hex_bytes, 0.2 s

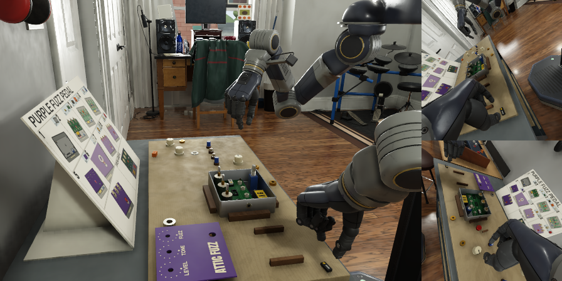R 99 265 881, 4 100 7, -64 8 -77, 11, tips 15 28 124, 15 66 126, 6 44 74, -10 41 66, -21 39 60. L 197 333 443, 2 100 3, 33 2 -94, 14, tips 15 -27 125, 15 -67 125, 6 -44 74, -10 -40 66, -21 -39 60. Base. Camera 405, 0 34 94, 100 -1 0

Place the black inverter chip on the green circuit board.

75868B82A719838A35DFF8008008008008008008008008008008008008008008008068068B27F581A811DAD800800800800800800800800800800800800800800800800800800
